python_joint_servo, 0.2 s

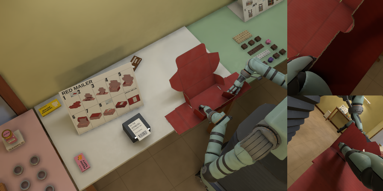R joints 9 23 -10 90 103 -98 -48, 359 -172 766, -4 22 -97, 5 97 22, 24, tips 46 88 62, 22 121 82, 3 129 86. L joints 11 31 -50 117 14 -78 72, 361 93 788, 12 -1 -99, -96 25 -11, 81, tips 13 11 103, 18 -89 104, 3 -90 105. Torso joints 297. Base. Camera 6 855 2404, 38 -31 -87, -66 -76 -1
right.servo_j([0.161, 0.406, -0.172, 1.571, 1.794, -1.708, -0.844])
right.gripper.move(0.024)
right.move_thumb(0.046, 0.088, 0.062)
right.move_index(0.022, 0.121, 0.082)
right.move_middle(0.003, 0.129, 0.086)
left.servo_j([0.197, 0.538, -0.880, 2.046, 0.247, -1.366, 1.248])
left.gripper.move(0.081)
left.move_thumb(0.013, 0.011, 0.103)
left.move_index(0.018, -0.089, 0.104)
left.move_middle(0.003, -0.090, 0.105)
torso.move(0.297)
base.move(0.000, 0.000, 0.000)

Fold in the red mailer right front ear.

right.servo_j([0.278, 0.394, -0.280, 1.456, 1.867, -1.791, -0.775])
right.gripper.move(0.025)
right.move_index(0.022, 0.120, 0.082)
right.move_middle(0.003, 0.129, 0.085)
left.servo_j([0.203, 0.535, -0.879, 2.029, 0.283, -1.375, 1.241])
left.gripper.move(0.073)
left.move_thumb(0.013, 0.010, 0.103)
left.move_middle(0.004, -0.079, 0.107)
